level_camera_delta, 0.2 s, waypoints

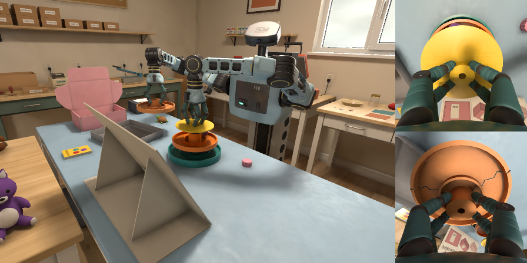R -203 269 1092, 2 98 -19, 99 0 12, 31, tips 18 -23 130, 19 25 131, -19 24 131, -19 -25 131. L -7 290 850, 0 100 0, 68 0 -73, 20, tips 19 20 130, 19 -16 130, -19 -16 130, -19 20 130. Base. Camera 438, 1 37 93, 100 -2 0

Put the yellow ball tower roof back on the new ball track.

R500499500500500500485t500514496i501476491m501476491r501525490 L500511501500500500485t500493498i500516494m500513495r500481493 B500500500
